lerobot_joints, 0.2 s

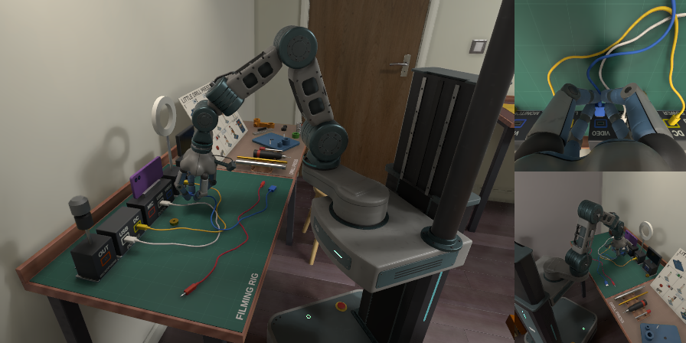R joints 78 -67 14 119 6 35 -26, 466 -263 855, 18 -12 -98, 97 21 15, 14, tips 0 -10 154, 12 0 154, 0 23 158, -24 0 159. Torso joints 523. Base. Camera 551 588 1361, -29 -84 -46, -95 32 0
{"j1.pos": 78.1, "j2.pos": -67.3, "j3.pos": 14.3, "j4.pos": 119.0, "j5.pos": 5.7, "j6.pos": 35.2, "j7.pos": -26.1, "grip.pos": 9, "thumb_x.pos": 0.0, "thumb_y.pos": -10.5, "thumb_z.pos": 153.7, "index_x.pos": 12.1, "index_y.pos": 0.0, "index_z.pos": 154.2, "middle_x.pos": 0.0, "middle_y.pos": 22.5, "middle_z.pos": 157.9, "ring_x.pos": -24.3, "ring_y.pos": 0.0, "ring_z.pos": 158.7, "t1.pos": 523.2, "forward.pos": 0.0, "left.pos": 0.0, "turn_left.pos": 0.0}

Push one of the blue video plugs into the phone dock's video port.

{"j1.pos": 77.2, "j2.pos": -65.5, "j3.pos": 16.6, "j4.pos": 116.5, "j5.pos": 5.4, "j6.pos": 35.6, "j7.pos": -26.9, "grip.pos": 0, "thumb_x.pos": 0.0, "thumb_y.pos": -1.6, "thumb_z.pos": 148.4, "index_x.pos": -5.1, "index_y.pos": 0.0, "index_z.pos": 143.4, "middle_x.pos": 0.0, "middle_y.pos": -4.7, "middle_z.pos": 143.1, "ring_x.pos": 5.3, "ring_y.pos": 0.0, "ring_z.pos": 142.8, "t1.pos": 523.2, "forward.pos": 0.0, "left.pos": 0.0, "turn_left.pos": 0.0}
